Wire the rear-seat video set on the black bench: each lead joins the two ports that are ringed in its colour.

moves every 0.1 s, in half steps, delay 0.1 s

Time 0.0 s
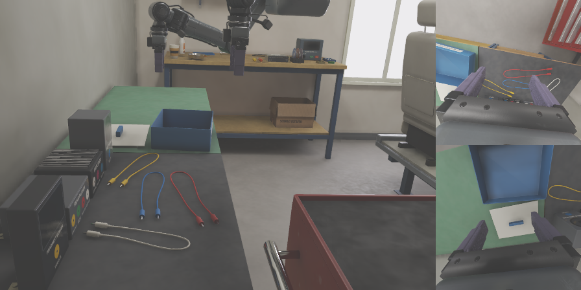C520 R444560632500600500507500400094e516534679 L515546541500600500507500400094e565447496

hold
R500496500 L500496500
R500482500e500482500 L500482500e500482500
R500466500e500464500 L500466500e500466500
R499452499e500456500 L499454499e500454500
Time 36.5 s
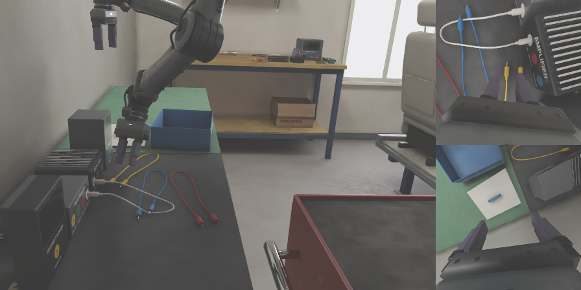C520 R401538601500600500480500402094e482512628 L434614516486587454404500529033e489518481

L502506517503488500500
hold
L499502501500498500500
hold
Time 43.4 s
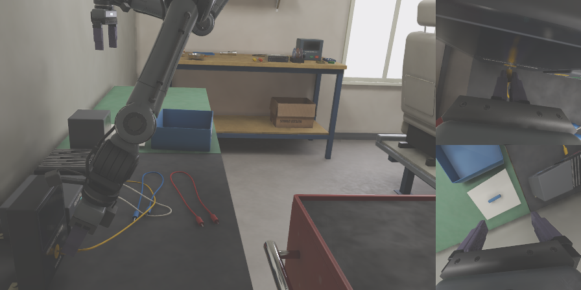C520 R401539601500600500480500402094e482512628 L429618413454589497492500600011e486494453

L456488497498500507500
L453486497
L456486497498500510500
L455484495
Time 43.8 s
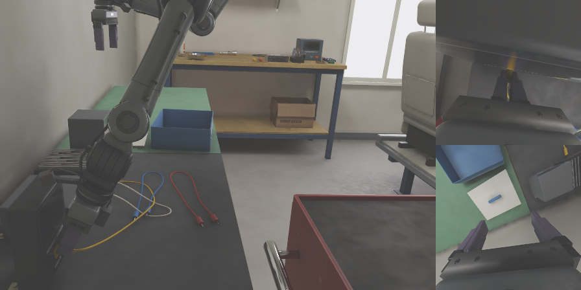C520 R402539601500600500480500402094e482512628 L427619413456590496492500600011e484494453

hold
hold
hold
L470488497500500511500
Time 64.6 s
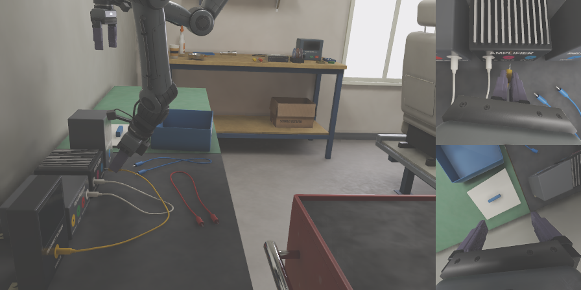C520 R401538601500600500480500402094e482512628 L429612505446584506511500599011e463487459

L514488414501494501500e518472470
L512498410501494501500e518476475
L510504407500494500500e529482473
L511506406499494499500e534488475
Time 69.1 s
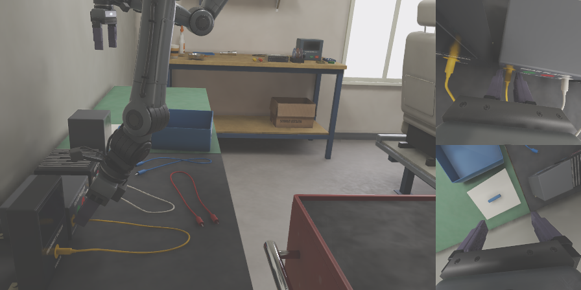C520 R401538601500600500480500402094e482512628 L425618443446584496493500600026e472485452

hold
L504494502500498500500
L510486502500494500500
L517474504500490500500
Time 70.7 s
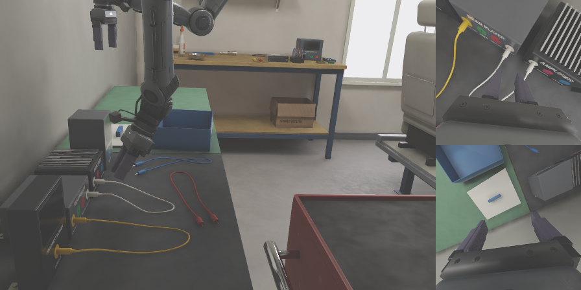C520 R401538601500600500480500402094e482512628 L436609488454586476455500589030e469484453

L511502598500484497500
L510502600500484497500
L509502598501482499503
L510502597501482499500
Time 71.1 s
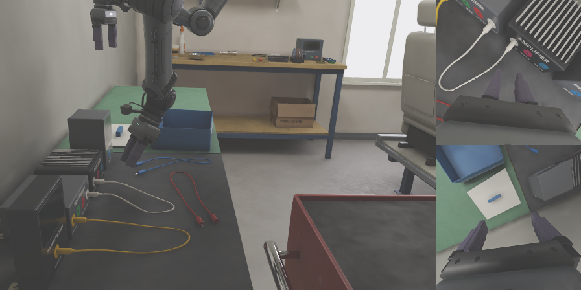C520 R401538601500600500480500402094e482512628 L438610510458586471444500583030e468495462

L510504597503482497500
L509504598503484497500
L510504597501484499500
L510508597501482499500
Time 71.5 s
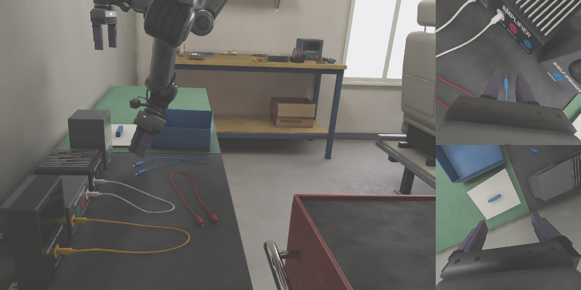C520 R401538601500600500480500402094e482512628 L440610531464587468433500574033e472508475

L510514594501484499500
L506518584501486499500
L507520570501488499500
L505516550500492500500
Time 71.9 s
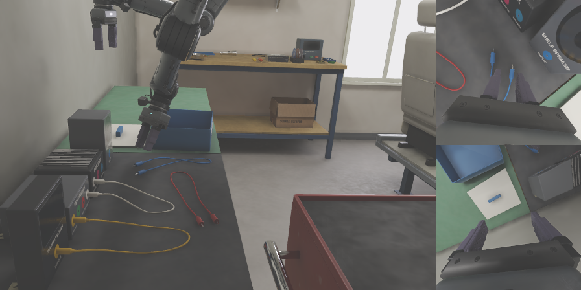C520 R401538601500600500480500402094e482512628 L442614551469588464425500566033e476518493

L503512530500496500500
L501506513
hold
hold
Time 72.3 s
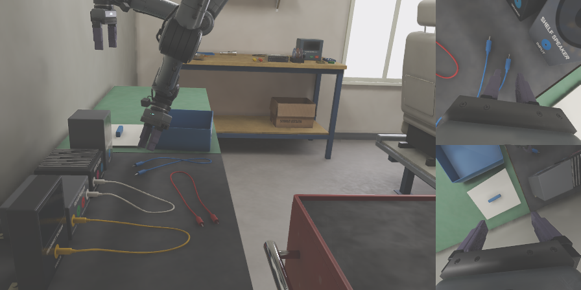C520 R401538601500600500480500402094e482512628 L442616556470588463423500564033e476521501

hold
L495506494500500500489
L491516487
L485526481
L484534477
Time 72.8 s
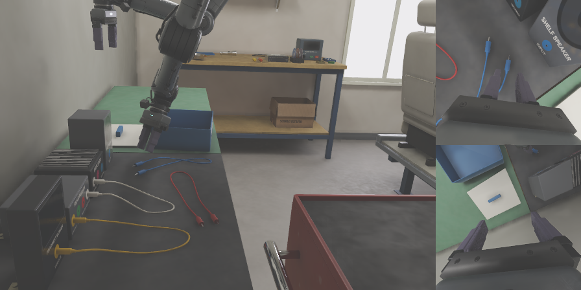C520 R401538601500600500480500402094e482512628 L441617555470588463423500564033e476520501

L484536479
L488532484501502501500
L492524491
L496516493500500500500
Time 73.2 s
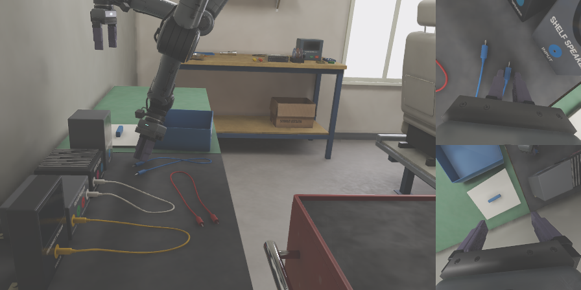C520 R401538601500600500480500402094e482512628 L438625551470588464423500564022e475520503

L499508499
hold
hold
L500498500500500500478
hold
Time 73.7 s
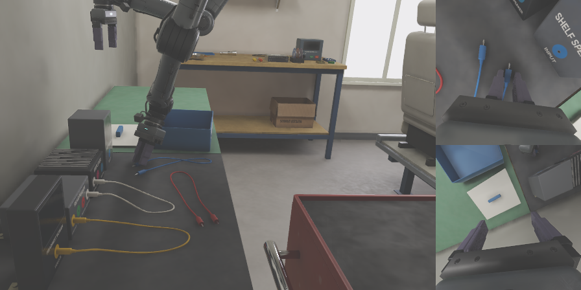C520 R401538601500600500480500402094e482512628 L438627550470588464423500564022e474520504

L500500500
hold
hold
hold
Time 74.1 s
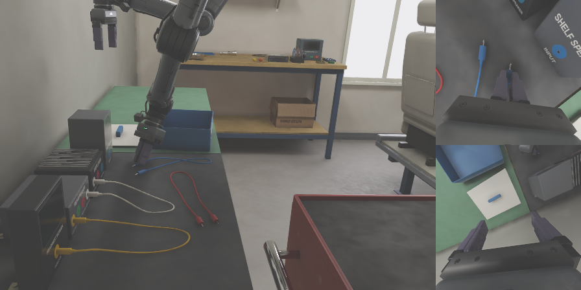C520 R401538601500600500480500402094e482512628 L438627550470588464423500564011e474520504

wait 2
L500494500500502500500
L500486500500506500500
L499472499500512500500
L497460500500516500500
L493450501500524500500
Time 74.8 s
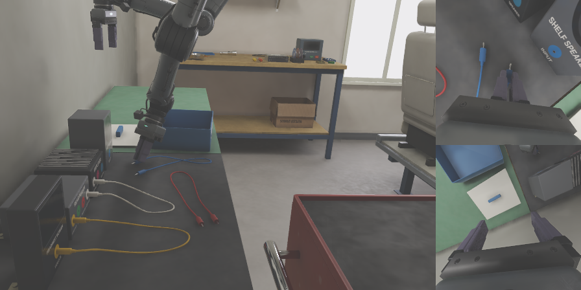C520 R401538601500600500480500402094e482512628 L438624550468588465426500568011e473519500

L488444505500530500500
L486448505500532500500
L486460505500534500500
L486478505500536500500
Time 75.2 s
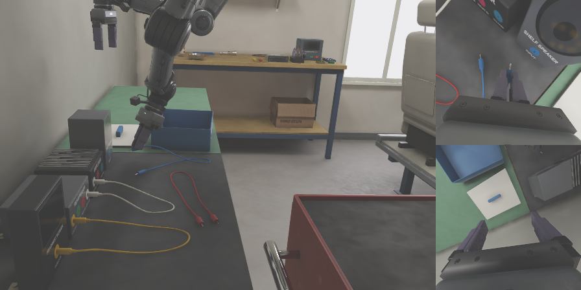C520 R401538601500600500480500402094e482512628 L436612551461588473442500582011e469514491

L484492506500536500500
L484504506499534499500
L484512504499532499500
L482520501500530500500
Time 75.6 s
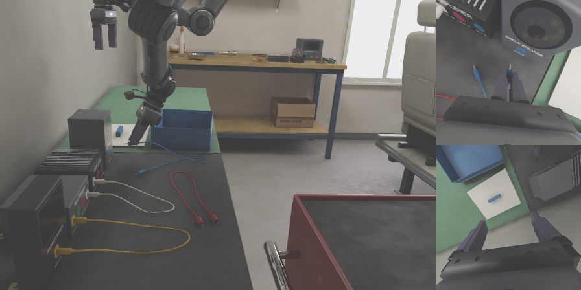C520 R401538601500600500480500402094e483512628 L432610552456588484466500594011e460508488

L477526502501528499500
L476528500501524499500
L477528499500518500500
L485522498500510500500
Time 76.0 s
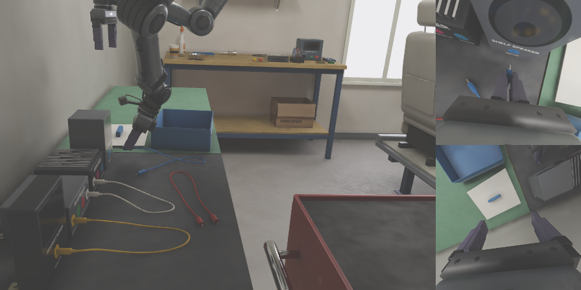C520 R401538601500600500480500402094e482512628 L428615552454588494487500599011e454504490

L490512501500506500500
L496506501
hold
hold
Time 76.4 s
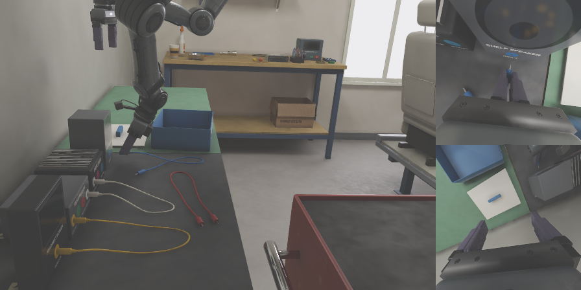C520 R401538601500600500480500402094e482512628 L425618552453588496492500600011e453504492

hold
hold
L496500498
L492500497
L486500497
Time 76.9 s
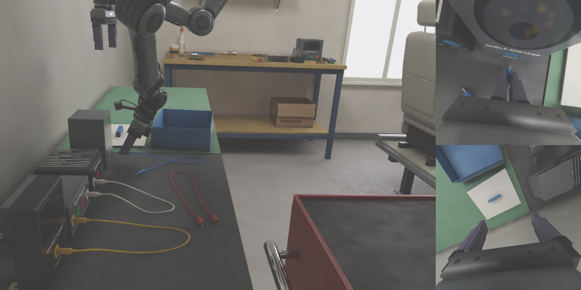C520 R401538601500600500480500402094e482512628 L425618552453588496492500600011e453504492

L483500499
L480500499
L480500499
L482500498
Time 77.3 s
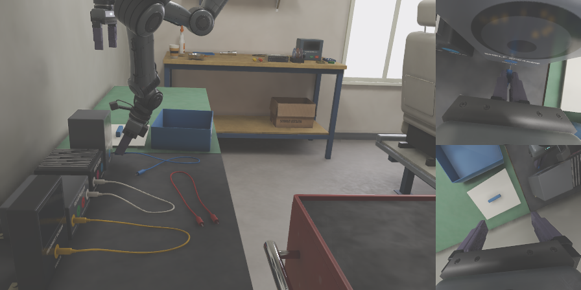C520 R401538601500600500480500402094e482512628 L421618552453588496492500600011e452504492

L480498499501500501500
L476494498500500503500
L468492497
L463490496500500506500
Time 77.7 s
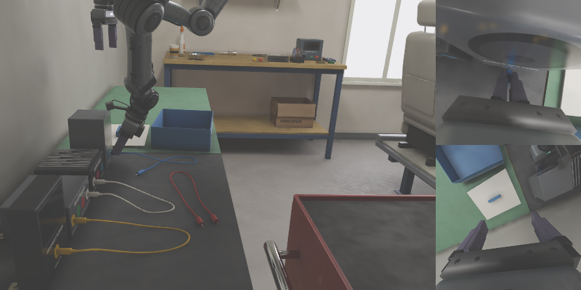C520 R401539601500600500480500402094e483512628 L418619552454589496493500600011e452503493

L456488497
L456488497500498508500
L455486495
L453486497
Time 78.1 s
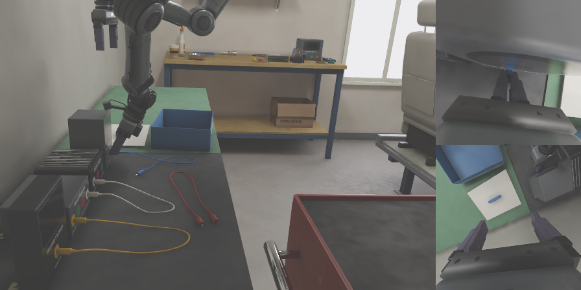C520 R402539601501600500480500402094e483512628 L417618551455589497494500600011e451503493

hold
hold
hold
L468490497
L479494498500496508500
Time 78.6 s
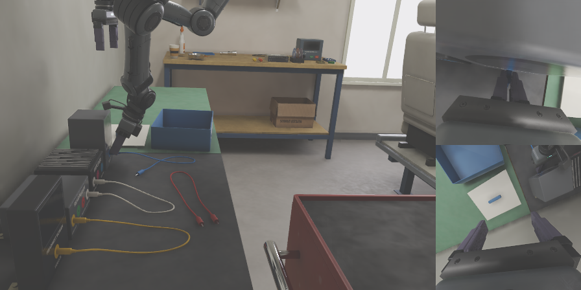C520 R402539601501600500480500402094e482512628 L417618551455589497494500600011e451503493

L492498500500498506500
L501502499500498503515
L503502500
hold
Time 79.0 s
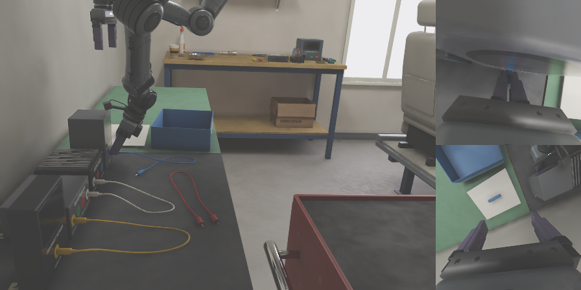C520 R401538601500600500480500402094e482512628 L417618552454588496492500600011e452504493

hold
hold
hold
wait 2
L506492500500498500500
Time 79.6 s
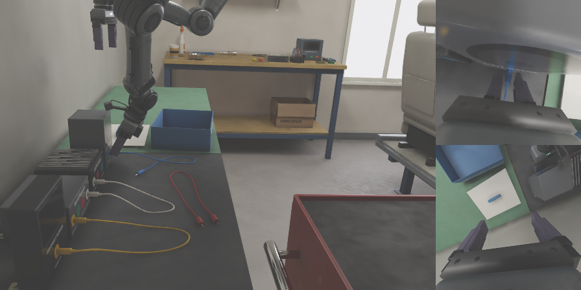C520 R401538601500600500480500402094e482512628 L417619551453588496492500600026e452504493

L511484500500494500500
L518474499500486500500
L526464498500480500500
L533466497500474500500
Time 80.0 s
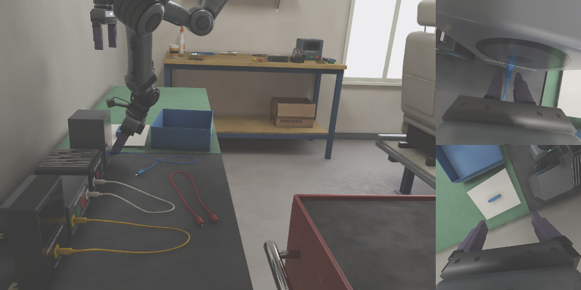C520 R401538601500600500480500402094e482512628 L419615552453588494487500599026e453504491

L533472494501468499503
L532484490500464497500
L530496486500462497505
L532504484501462499500
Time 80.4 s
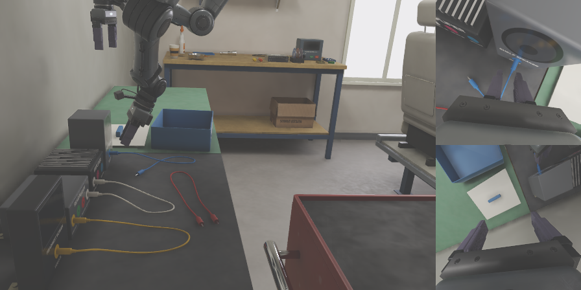C520 R401538601500600500480500402094e482512628 L426609550457589484464500593026e459507487

L532506484501462499500
L530506483500462497500
L532506484500462497500
L530508486501462499500
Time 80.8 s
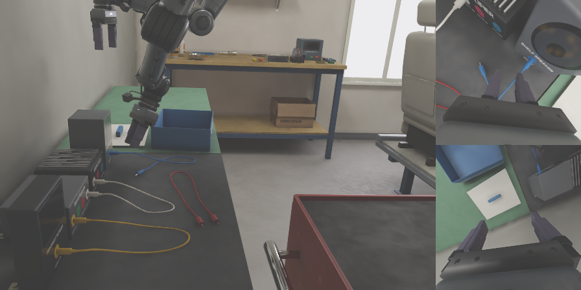C520 R401538601500600500480500402094e482512628 L433610547465590473439500579031e470513488

L529512484501462499503
L530516483501464499500
L532518484501464499500
L528516486503466500500
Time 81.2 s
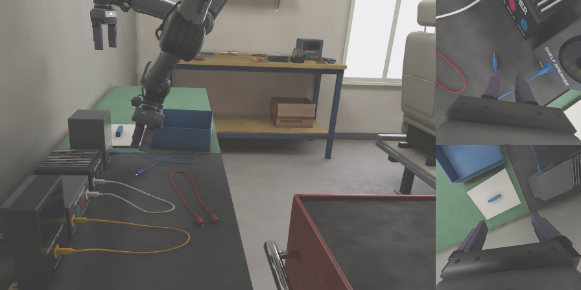C520 R401538601500600500480500402094e482512628 L440613543475591465419500558031e479518489

L523514490503472500500
L516510491501480499500
L509506495501488499500
L504504499500494500500
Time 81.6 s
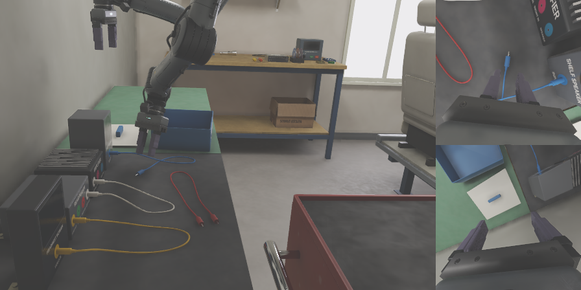C520 R401538601500600500480500402094e482512628 L445616541484591463408500539034e486520490

hold
hold
hold
hold
hold
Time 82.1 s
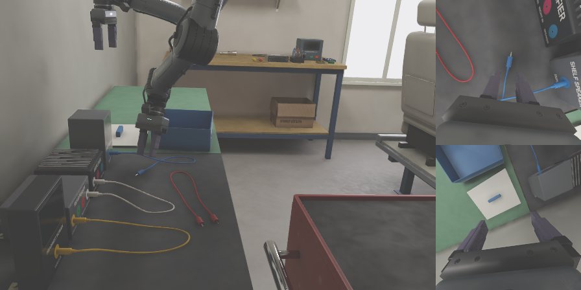C520 R401538601500600500480500402094e482512628 L446616540485591462407500537034e487521491

L497504494500500500488
L495510488500502500500
L491518481500504500500
L488526475500504500500
L490528474
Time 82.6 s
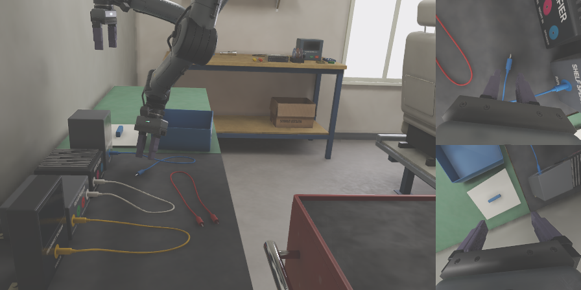C520 R401538601500600500480500402094e482512628 L444618538484591462408500538034e485520490

L492528477500502500500
L495526486
L495522491
L496516496
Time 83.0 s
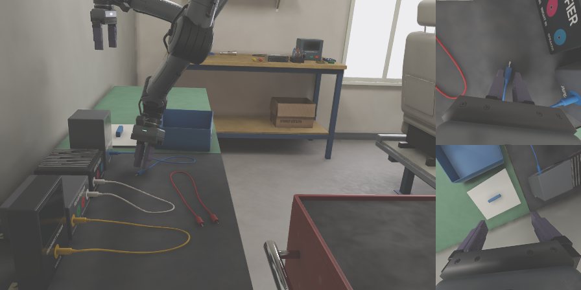C520 R401538601500600500480500402094e482512628 L443625533484591462408500540022e483520490

L499512496
hold
hold
L500500503500500500478
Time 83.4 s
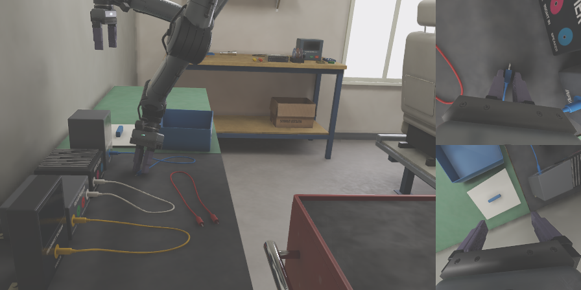C520 R401538601500600500480500402094e482512628 L442627532484591462408500540022e482520491

hold
L500500500
hold
hold
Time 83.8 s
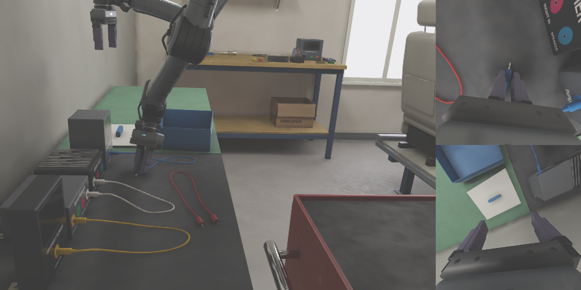C520 R401538601500600500480500402094e482512628 L442627533484591462408500540012e482520491

hold
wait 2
L500494500500504500500
L500484500500508500500
L497472497500514500500
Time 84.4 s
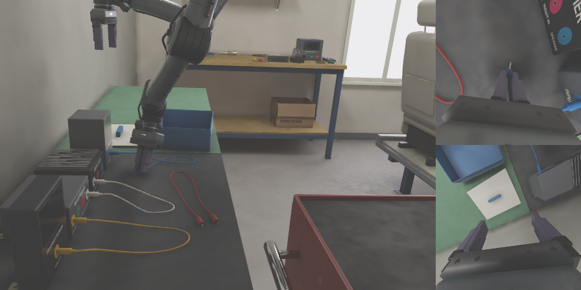C520 R401538601500600500480500402094e482512628 L442627533483591463409500541011e482520491

L497462494500520500500
L495452491500528500500
L492448488500534500500
L489452485500536500500
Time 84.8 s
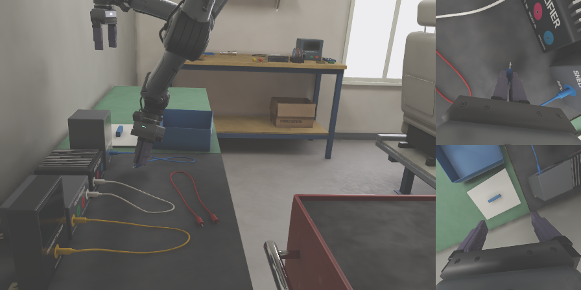C520 R401538601500600500480500402094e482512628 L442619532478591466416500554011e481516483

L488460484500538500500
L488472484500538500500
L488484484500538500500
L489498485500538500500
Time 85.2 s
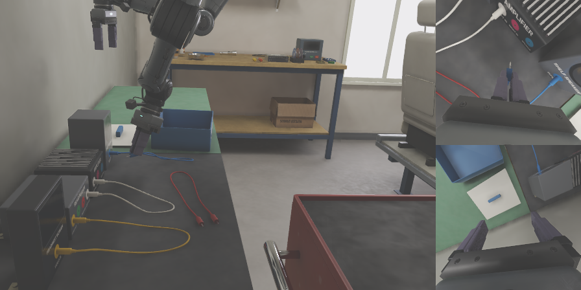C520 R401538601500600500480500402094e483512628 L439610528469591473435500576011e475507472

L489506483500538500500
L489510483501538499500
L488512484501538499500
L484518488500536500500
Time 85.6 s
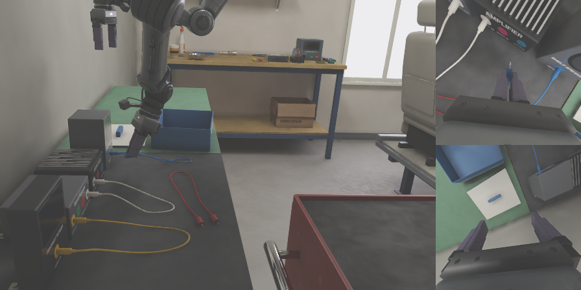C520 R401538601500600500480500402094e483512628 L437610525463591484460500591011e466499468

L479524489500532500500
L476528495500528500500
L478528496500524500500
L483522499500518500500
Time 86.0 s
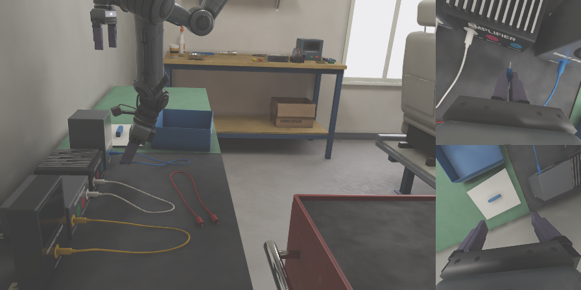C520 R401538601500600500480500402094e482512628 L432615522460591493483500599011e462496468

L490514498500510500500
L494508500
hold
hold
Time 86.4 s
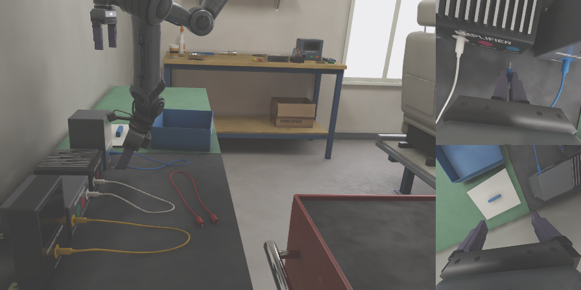C520 R401538601500600500480500402094e482512628 L430619522459591497492500600011e461496470

hold
L497500500
L493498498
L487498498
L482498498
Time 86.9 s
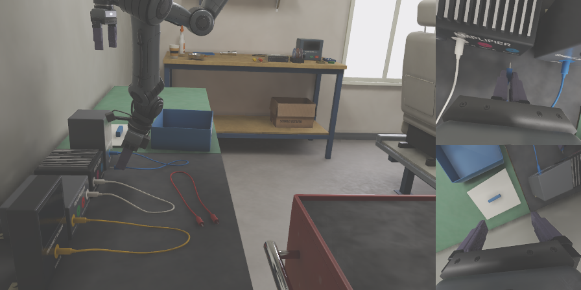C520 R401538601500600500480500402094e482512628 L429619522459591497492500600011e461496470

L480500499
L482500498
L483500496
L482498498
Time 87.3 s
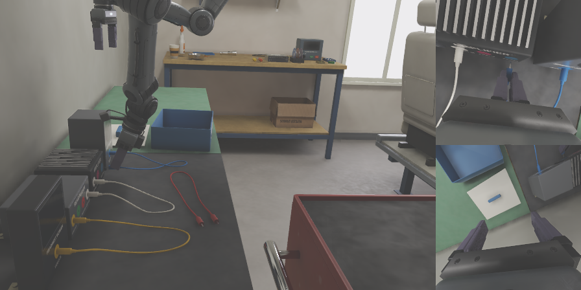C520 R401538601500600500480500402094e482512628 L425619521459591497492500600011e460496470

L486498499
L492500500
L493500498
hold
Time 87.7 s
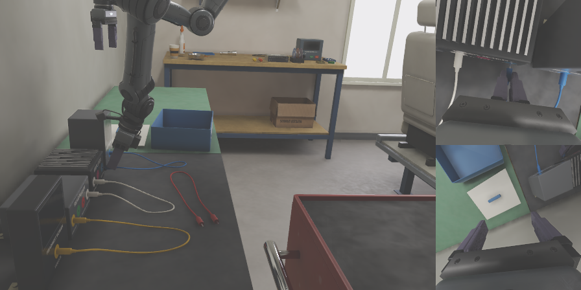C520 R401538601500600500480500402094e482512628 L423619521460591497492500600011e459496470

hold
L489498500
L483496499500500503500
L475494499
L465492497500500506500
